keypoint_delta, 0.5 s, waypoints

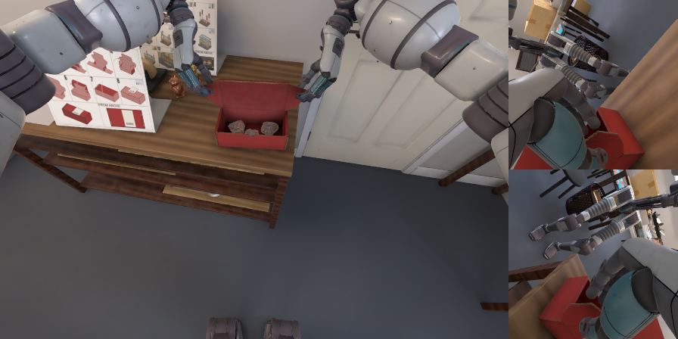R 158 401 559, -54 84 6, 0 7 -100, 30, tips 21 33 153, 30 83 155, 6 83 154. L -155 399 582, 45 89 -1, 14 -6 99, 31, tips 22 -32 153, 29 -83 154, 5 -83 154. Base. Camera 1343, 0 84 54, 100 0 0

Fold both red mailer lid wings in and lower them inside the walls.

R496504500500500496500500505t500501500i500498500m500498500 L502504499499499497500499506t500500500i500501500m500501500 B500500500
